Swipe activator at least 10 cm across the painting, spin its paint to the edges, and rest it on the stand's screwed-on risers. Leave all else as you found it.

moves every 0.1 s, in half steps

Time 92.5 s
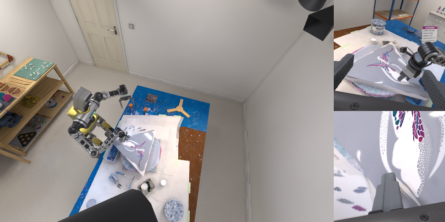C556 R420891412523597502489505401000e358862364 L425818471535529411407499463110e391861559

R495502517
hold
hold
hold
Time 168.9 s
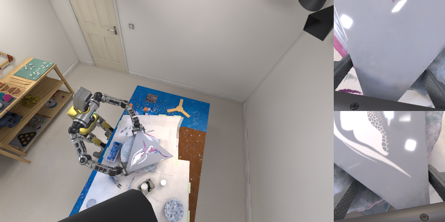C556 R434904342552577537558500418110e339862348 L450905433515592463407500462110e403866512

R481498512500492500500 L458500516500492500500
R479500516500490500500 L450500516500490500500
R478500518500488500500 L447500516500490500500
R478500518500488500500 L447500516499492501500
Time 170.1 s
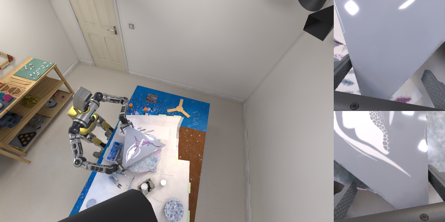C556 R421904352543577548574500433110e328864343 L417905445523592468418500442110e398875531

R482500522501488501500 L447502513500492500500
R481500520501488499500 L447502513499492501500
R480500522501488499500 L448500512499492501500
R482500522500488500500 L448502512500492503500
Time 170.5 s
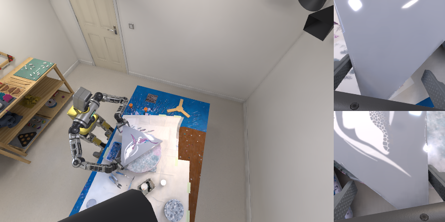C556 R417904356539577551579500439110e325864342 L406905448526592470423500436110e396877533

R484500523500488500500 L447502513500490503500
R482500525501488501500 L447502513499490501500
R481500523501488501500 L448502512499492501500
R484500520500488500500 L452502510499494501500
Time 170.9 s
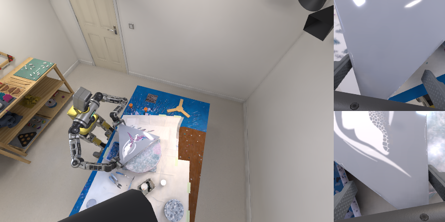C556 R413904360535577553583500445110e323864341 L395905451528592472428500430110e395880533

R488500516501490499500 L461502507499494501500e504494496
R492500512 L475502504500496503500e511484497
R496500507501496501500 L490500502
R497496500 L494494503
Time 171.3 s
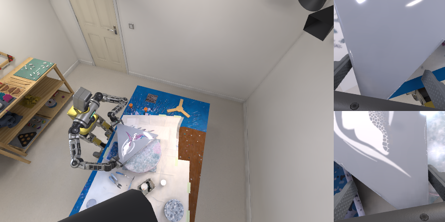C556 R412904362533577555585500447110e322864341 L390905452528592472430499428110e396879532

R493490493 L489484509e506486503
R489482482 L484466515e517464505
R486476474 L481450518e527440503
R486462476 L485430519e534418502
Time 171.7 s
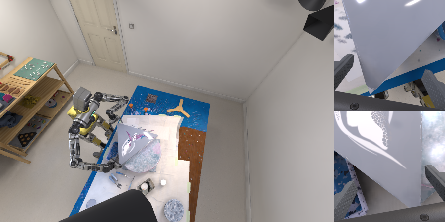C556 R409900358533577555586501448110e321862340 L387896456528592472430499429110e399871533

R491442483 L494412519e534394504
R496428493500502500500 L516420526e518394536
R500424500500504500500 L552452541500500500500e490434575
R506430511500510500500 L577480552
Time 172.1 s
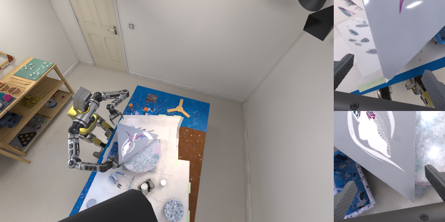C556 R409884357534577554584501446110e320857339 L394882463528592472430499429110e402852541

R514444524500518500500 L585496555
R520458532500524500500 L588502555
R520470535500528500500 L588504555
R518478536500528500500 L588504555
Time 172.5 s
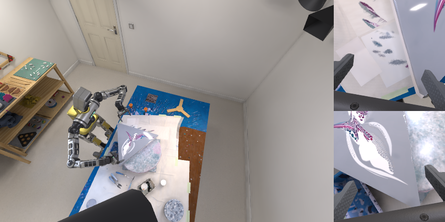C556 R412876364544577547572500431110e319855338 L413882475527592472430499429110e394851558

R520478535500528500500 L588504555
R518478533500528500500 L588502555
R517480535500526500500 L587502556
R520480535500526500500 L588504555
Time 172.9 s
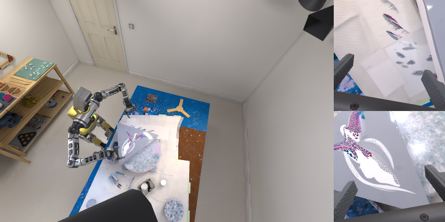C556 R416871371553577536557500418110e320853338 L432883487527592472430499429110e388851566

R520478535500528500500 L588504555
R520478535501528499500 L585490535497498494500
R517478535501528499500 L577468506493494490500
R515480533500526500500 L553450467488492486500
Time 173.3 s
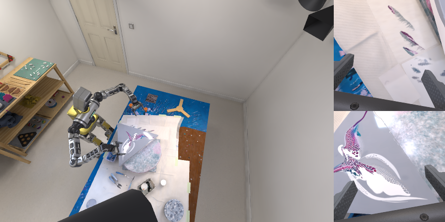C556 R421866379560576524538500407110e326852340 L450879492532590469432499427110e389851565

R517480532500526500500e536482511 L519442436487492482500
R518478533500528500500 L497436418485492481500
R517478535500528500500 L488436413485492481500
R515482531501524501500 L487444423487492485500
